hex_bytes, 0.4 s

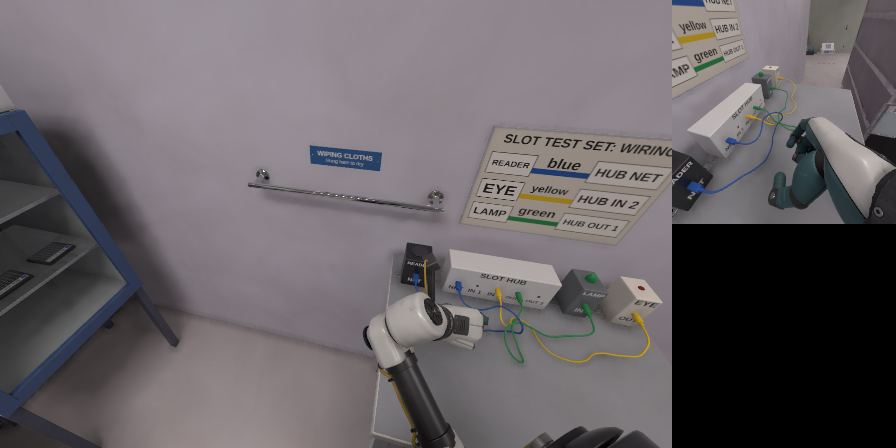R 263 544 355, 14 79 60, 97 0 -24, 25, tips 16 19 106, 16 75 107, 6 43 74, -10 40 66, -22 39 59. Base. Camera 706, 0 62 78, 100 0 0

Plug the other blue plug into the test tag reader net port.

done
